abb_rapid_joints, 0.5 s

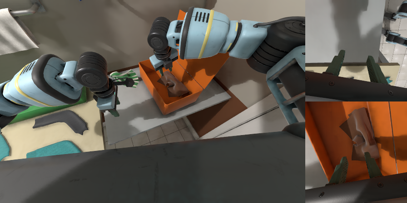R joints 121 19 -98 85 78 -92 47, 587 -118 951, 23 -24 -94, 29 -91 31, 38. L joints 99 36 -75 121 81 -101 -6, 408 127 919, 1 0 -100, -100 -2 -1, 50. Torso joints 415. Base. Head -6 57. Camera 179 -7 1308, 54 -5 -84, -10 -99 0
T_ROB_R: MoveAbsJ [121.4,19.2,-98.1,85.3,77.5,-91.6,47.1], vmax, fine, tool0;
T_ROB_R: g_MoveTo 38.4;
T_ROB_L: MoveAbsJ [99.2,35.8,-75.1,121.0,80.5,-100.9,-6.3], vmax, fine, tool0;
T_ROB_L: g_MoveTo 50.0;
Set_torso [415.1];
Set_base [0.0,0.0,0.0];
Set_head [-5.8,57.2];

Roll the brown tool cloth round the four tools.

T_ROB_R: MoveAbsJ [120.7,18.5,-101.2,80.6,77.4,-91.6,43.1], vmax, fine, tool0;
T_ROB_R: g_MoveTo 19.7;
T_ROB_L: MoveAbsJ [99.3,35.8,-75.1,121.1,80.5,-101.0,-6.3], vmax, fine, tool0;
